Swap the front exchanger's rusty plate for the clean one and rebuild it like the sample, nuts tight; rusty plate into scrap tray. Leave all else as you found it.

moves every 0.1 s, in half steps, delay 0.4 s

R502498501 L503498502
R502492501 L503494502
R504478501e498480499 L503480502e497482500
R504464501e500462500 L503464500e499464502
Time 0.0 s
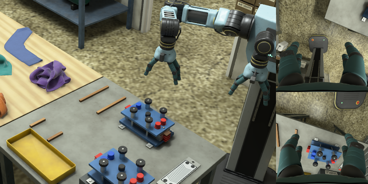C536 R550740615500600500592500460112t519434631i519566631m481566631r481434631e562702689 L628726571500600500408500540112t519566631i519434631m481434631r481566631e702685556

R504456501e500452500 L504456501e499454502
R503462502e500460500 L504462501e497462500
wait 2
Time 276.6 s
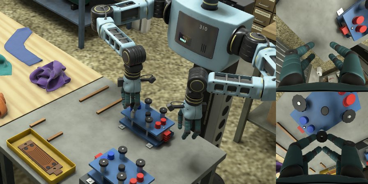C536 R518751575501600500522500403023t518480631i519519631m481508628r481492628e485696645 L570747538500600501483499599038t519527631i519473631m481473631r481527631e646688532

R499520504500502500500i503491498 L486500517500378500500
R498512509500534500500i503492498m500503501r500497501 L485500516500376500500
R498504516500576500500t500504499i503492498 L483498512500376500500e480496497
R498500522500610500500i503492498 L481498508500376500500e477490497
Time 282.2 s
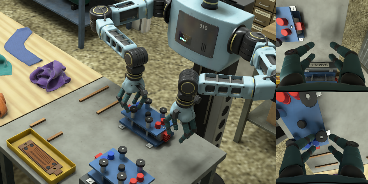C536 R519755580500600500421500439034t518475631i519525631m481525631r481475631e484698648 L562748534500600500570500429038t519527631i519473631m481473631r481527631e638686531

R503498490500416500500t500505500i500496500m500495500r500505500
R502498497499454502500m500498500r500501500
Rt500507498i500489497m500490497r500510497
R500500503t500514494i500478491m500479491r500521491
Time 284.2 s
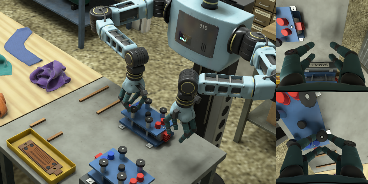C536 R520755581500600500413500451023t519481631i519520631m481507627r481493627e484699648 L562747534500600500570500429038t519527631i519473631m481473631r481527631e638686531

R515500484500648500500i500486495
R512500481499648502500
R506498479499648502500
R500498480499648502500
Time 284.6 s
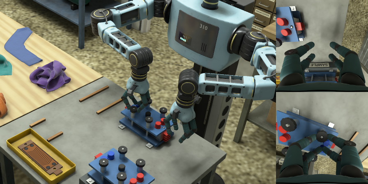C536 R524755581500600501412500547023t518480630i519520631m481507627r481493627e485701646 L562747534500600500570500429038t519527631i519473631m481473631r481527631e638686531

R495498481500648500500t500508498i500487496m500500499r500501500
R489500481500646500500
R487498484500646500500i500488496
R481498488499646502500r500500499
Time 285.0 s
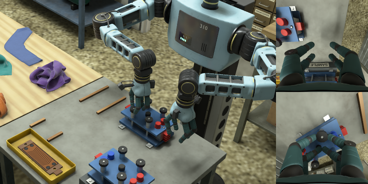C536 R527755577500600500482500598023t518481630i519520631m481507627r481493627e488703643 L562747534500600500570500429038t519527631i519473631m481473631r481527631e638686531

R481500492499648502500t501507498m500501501r500499500
R477500497500648500500t501506498i500489496
R478498503500648500500r500499501
R477500507500648500500r500499500
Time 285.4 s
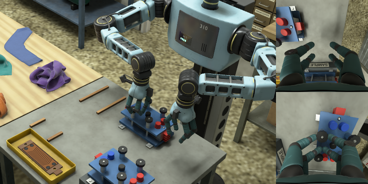C536 R526755573501600500565499576023t518481631i519520631m481508627r481493627e490705641 L562748534500600500570500429038t519527631i519473631m481473631r481527631e638686531

R479498511500636500500
R484498513500616500500t500508498i500488496m500499500r500501500
R493498509500566500500t500504499i500494498r500501500
R500500503499502502500t500499500i500499500m500501500r500500501
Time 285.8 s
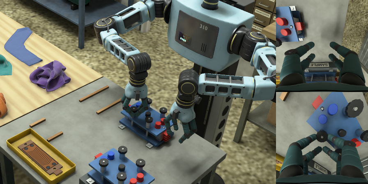C536 R522756571500600500600500497023t519480631i519520631m481509628r481492627e490708641 L562748534500600500570500429038t519527631i519473631m481473631r481527631e638686531

R510500497500438500500t500497500i500502500m500503500r500497500
R517500495500392500500t500495500i500504500m500505500r500495500
R521500496500366500500t500495500i500505500m500505500r500494500
R523498500500356500500t500497500
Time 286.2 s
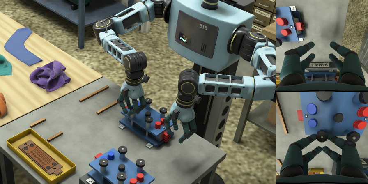C536 R519756573500600500574500433024t519481631i519520631m481508628r481492627e490710643 L562747534500600500570500429038t519527631i519473631m481473631r481527631e638686531

R523498506500354500500t500499500i500501500m500509502r500491502
R523498510500354500500m500509503r500491503
R520498516498354499500m500509503r500491503
R516498518498352499500m500506502r500494502
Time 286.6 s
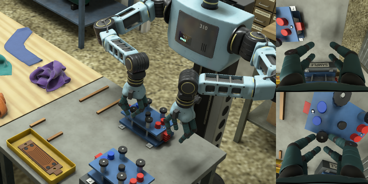C536 R521756572500600500595500468030t519477631i519523631m481511628r481489628e490708642 L562747534500600500570500429038t519527631i519473631m481473631r481527631e638686531

R511500521500352500500m500504501r500496501
R509500525500352500500
R503498525500354500500r500498500
R499498527500354500500m500501500
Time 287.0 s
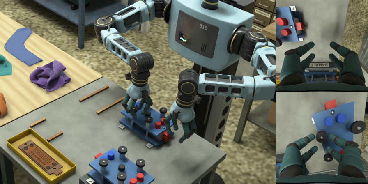C536 R525756573500600500578500562035t519475631i519525631m481521630r481480630e490706641 L562748534500600500570500429038t519527631i519473631m481473631r481527631e638686531

R493498525500354500500
R490500523500352500500
R484500518500352500500
R480500515500352500500
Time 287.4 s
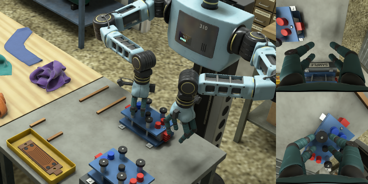C536 R527756576500600500500500600034t519475631i519525631m481524631r481476631e488703642 L562748534500600500570500429038t519527631i519473631m481473631r481527631e638686531

R479498511500354500500
R478498505500354500500
R477498500500354500500
R478500495500352500500
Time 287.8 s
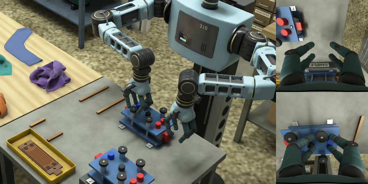C536 R525756580500600500430500571034t519475631i519525631m481525631r481475631e486701645 L562747534500600500570500429038t519527631i519473631m481473631r481527631e638686531

R481498492500352500500
R484498488500352500500
R488498483500354500500
R492500481500354500500
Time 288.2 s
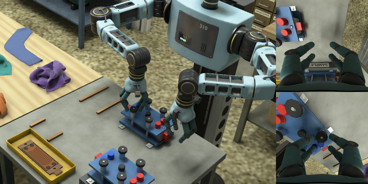C536 R521756581500600500402500479034t519475631i519525631m481525631r481475631e484699648 L562747534500600500570500429038t519527631i519473631m481473631r481527631e638686531

R495500481500364500500t500504500i500495500m500495500r500505500
R500500484500384500500
R503498490500416500500t500504500i500495500
R501498496499454502500t500504500i500496500m500496500r500504500
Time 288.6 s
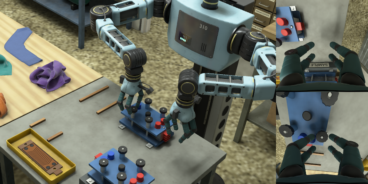C536 R518756578500600500455500411034t519475631i519525631m481525631r481475631e484697647 L562747534500600500570500429038t519527631i519473631m481473631r481527631e638686531

Rt500506498i500490497m500490497r500510497
Rt500518493i500471487m500472487r500528487
Rt500527485i500458473m500461474r500539474
Rt500523489i500463478m500473483r500527483
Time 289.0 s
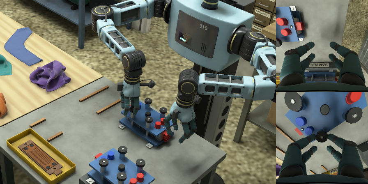C536 R518756575500600500525500403027t519478631i519521631m481521631r481479631e486696645 L562748534500600500570500429038t519527631i519473631m481473631r481527631e638686531

R501498506500516500500t500520492i500468483m500484491r500516491
R500498510500542500500t500518494i500470486m500487494r500513494
R500498516500578500500t500516495i500472488m500488495r500511495
R501498521500612500500i500474488m500490495r500510495
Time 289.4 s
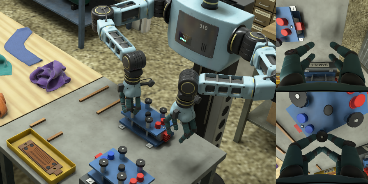C536 R518756575499600500533500406022t519481630i519519631m481506626r481494626e486696644 L562747534500600500570500429038t519527631i519473631m481473631r481527631e638686531

R504498524500634500500t500514495i500477490m500492496r500508496
R510498523500644500500t500512496i500481492m500496498r500505498
R514498521498646499500t500509497i500484494m500498499r500502499
R518500519498648499500t500508498i500486495m500499500r500500501
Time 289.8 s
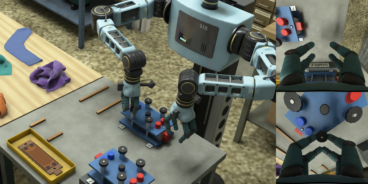C536 R517756576499600500512500401022t519481630i519519631m481505626r481494626e485697645 L562748534500600500570500429038t519527631i519473631m481473631r481527631e638686531

R522500515500648500500i500487496m500501501r500499501
R524500509500648500500t500508498
R525498504500648500500t500507498i500488496m500501500r500499500
R524500499500648500500i500489497m500502501r500498501
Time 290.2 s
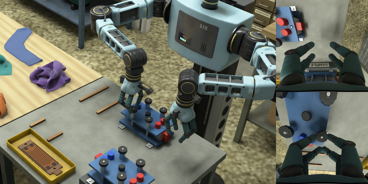C536 R518756579499600500443500418022t518481630i519519631m481506627r481494627e484698647 L562747534500600500570500429038t519527631i519473631m481473631r481527631e638686531

R521500493500648500500t500505499i500491497m500503501r500497501
R519500489500648500500m500503501r500497501
R515500484500646500500
R512500481500646500500
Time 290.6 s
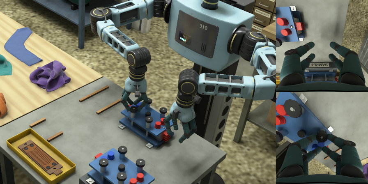C536 R522756581500600500400500504023t518480631i519520631m481507628r481492628e485700647 L562747534500600500570500429038t519527631i519473631m481473631r481527631e638686531

R506500479500648500500t501506498i500490497r500500499
R502500478499648502500m500499499r500501499
R496500479499648502500
R489500481500648500500t500507498i500487496m500497499r500502499
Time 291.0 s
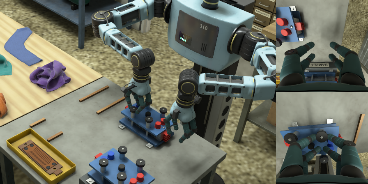C536 R526756579500600501441500580024t518480631i519520631m481510629r481490629e487702645 L562747534500600500570500429038t519527631i519473631m481473631r481527631e638686531

R487498484500648500500t500508498i500484495m500496499r500504499
R481498488500646500500t500509497i500484494m500495498r500505498
R479500491500646500500m500497499r500504499
R477500497499646502500t500508498i500486495m500499500r500501500
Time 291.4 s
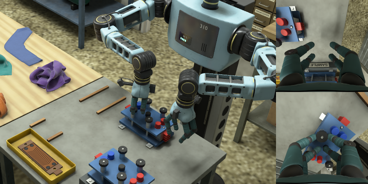C536 R527756575500600500526500597024t519480631i519520631m481510628r481490628e489705642 L562748534500600500570500429038t519527631i519473631m481473631r481527631e638686531

R476498501499648502500t500507499i500487496m500501501r500499501
R477500507500648500500t500506499i500488496
R479500511500636500500i500489497m500502501r500498501
R484500513500616500500t500504498i499491497m500504501r500496501
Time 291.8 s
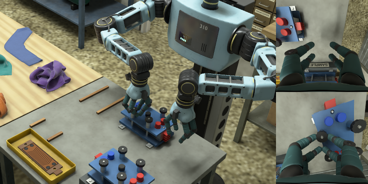C536 R524756572501600500591499541023t518481630i519520631m481507627r481493627e490707641 L562748534500600500570500429038t519527631i519473631m481473631r481527631e638686531

R493500509500566500500t500502500i500496499m500502501r500498501
R500500503500498500500t500500501i500499500m500499500r500501500
R510498497500434500500t500498500i500502500m500500499r500500499
R517498495500388500500t500496500i500504500m500503500r500498500
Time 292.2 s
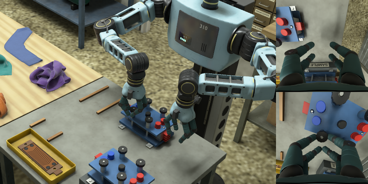C536 R520756572500600500590500455023t518481631i519520631m481508628r481492628e490709642 L562748534500600500570500429038t519527631i519473631m481473631r481527631e638686531

R521498496500366500500t500493499i500506499m500511501r500490501
R523500500498356499500i500505499m500513502r500488502
R523500506498354499500t500499500i500501500m500511502r500488502
R523498510498352499500m500507502
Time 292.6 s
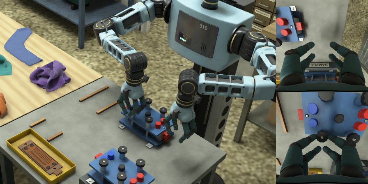C536 R519756573500600500579500438025t518480632i519521632m481509629r481490629e490710643 L562747534500600500570500429038t519527631i519473631m481473631r481527631e638686531

R520498516500352500500m500505501r500495501
R516498518500352500500i500499500
R511500521500364500500t500505500i500494500m500495500r500503501
R508500519500380500500m500495500
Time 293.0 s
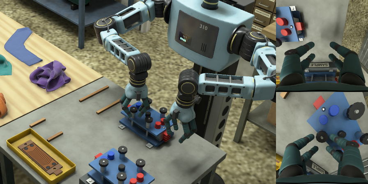C536 R523756572500600500597500524037t518473631i519527631m481520630r481480630e490707641 L562748534500600500570500429038t519527631i519473631m481473631r481527631e638686531

R504498514500430500500t500505500i500494500r500504500
R500498503500498500500t500503499i500495499m500496499r500504499
R498498493500564500500t500512496i500482493m500483494r500517494
R493500487500610500500t500520491i500470485m500472486r500528486
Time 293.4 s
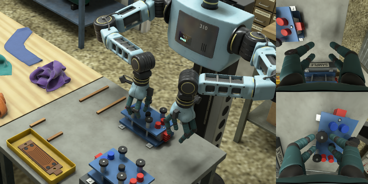C536 R526756574500600500543499590033t518476631i519525631m481524631r481476631e489705641 L562747534500600500570500429038t519527631i519473631m481473631r481527631e638686531

R488498486500634500500t500521491i500469484m500474486r500527486
R483498486499644502500t500520492i500471486m500485492r500515492
R480498490499648502500t501516494i500475489m500491496r500509496
R478498495499648502500t501515495i500477490m500493497r500507497
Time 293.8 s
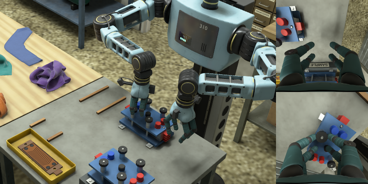C536 R527756575500600501528499596024t518480631i519520631m481516630r481483630e489704641 L562747534500600500570500429038t519527631i519473631m481473631r481527631e638686531

R477498500499648502500t501513496i500479492m500495498r500505498
R476498504500648500500t500512496i500481493m500496499r500504499
R478498508500638500500t500511497i500483494m500498500r500503500
R483498512500620500500t500510497i500484494m500499500r500501500
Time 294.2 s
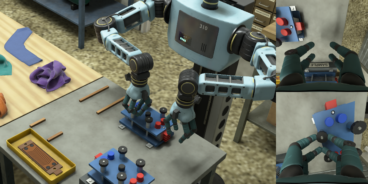C536 R524756572500600500590500543022t518481630i519519631m481505626r481494626e490706641 L562747534500600500570500429038t519527631i519473631m481473631r481527631e638686531

R489498511500588500500t500505499i500492498m500499500
R494496508500550500500t500500499i500499500m500499499r500500499
Rt500498500i500502500m500502500r500498500
Rt500496500i500504500m500504500r500496500
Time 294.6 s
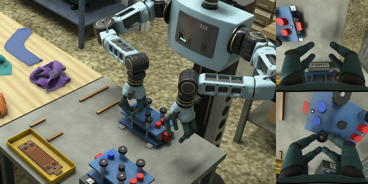C536 R520756572500600500590500457023t519481631i519520631m481506627r481493627e490709642 L562747534500600500570500429038t519527631i519473631m481473631r481527631e638686531

Rt500492500i500507499m500513502r500488502
Rt500492500i500507499m500515503r500486503
Rt500497500i500503500m500514503r500486503
Rm500510502
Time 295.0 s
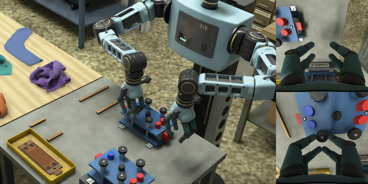C536 R519756573500600500568500426025t518480631i519521632m481506627r481492627e489710644 L562747534500600500570500429038t519527631i519473631m481473631r481527631e638686531

R500488503m500507501r500494501 L494498508
R500470503m500504501 L484498518
R494458508500478500500 L464496536498498499500
R484462520500438500500r500498501 L442494554500496500500
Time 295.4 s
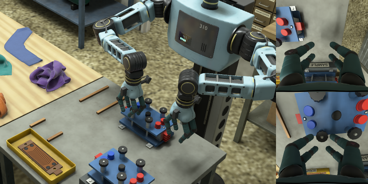C536 R519756573500600500567500426040t518472631i519528631m481520629r481480630e489710644 L562747534500600500570500429038t519527631i519473631m481473631r481527631e638686531

R473474535500402500500 L426494569500494500500
R465484544500382500500 L415494578500494500500
R465490551500374500500 L413494582
R465494554500372500500 L413496582499496502500
